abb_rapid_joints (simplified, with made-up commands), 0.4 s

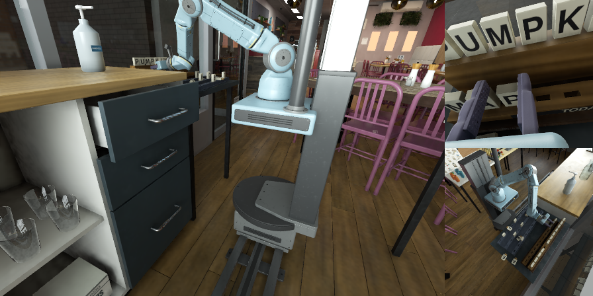R joints -28 57 -44 109 10 -67 -122, 737 -19 892, 98 0 -21, 0 -100 0, 37. Torso joints 453. Base. Camera -127 988 982, 37 -83 -42, -91 -42 3
MoveAbsJ [-28.1,57.0,-44.0,109.1,10.1,-67.2,-122.3], v10, fine, tool0;
g_MoveTo 36.8;
Set_torso [453.1];
Set_base [0.0,0.0,0.0];

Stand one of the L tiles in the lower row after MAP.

MoveAbsJ [-28.7,55.6,-44.3,110.2,9.1,-66.2,-122.1], v20, fine, tool0;
